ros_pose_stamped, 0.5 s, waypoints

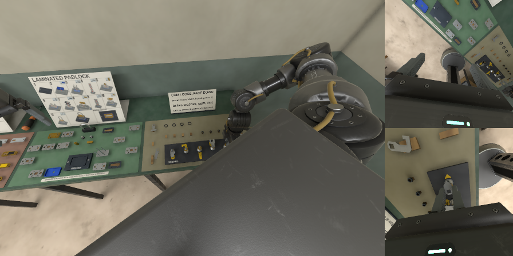R 268 -392 72, 0 0 -100, -88 48 0, 17. L 549 228 406, 0 0 -100, 0 -100 0, 110. Head -36 58. Camera 106 -41 744, 43 -31 -85, -58 -81 0
right_pose: {position: {x: 0.2679, y: -0.3918, z: 0.0718}, orientation: {x: 0.508, y: -0.861, z: 0.000, w: 0.000}}
right_gripper: {position: 0.0171}
left_pose: {position: {x: 0.5493, y: 0.2280, z: 0.4064}, orientation: {x: -1.000, y: 0.000, z: 0.001, w: 0.000}}
left_gripper: {position: 0.1100}
head: {pan: -0.624, tilt: 1.007}

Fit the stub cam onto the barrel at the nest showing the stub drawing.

right_pose: {position: {x: 0.2684, y: -0.3920, z: 0.0672}, orientation: {x: 0.506, y: -0.863, z: -0.001, w: 0.000}}
right_gripper: {position: 0.0091}
left_pose: {position: {x: 0.5493, y: 0.2283, z: 0.4064}, orientation: {x: -1.000, y: -0.001, z: 0.001, w: 0.000}}
head: {pan: -0.622, tilt: 1.007}
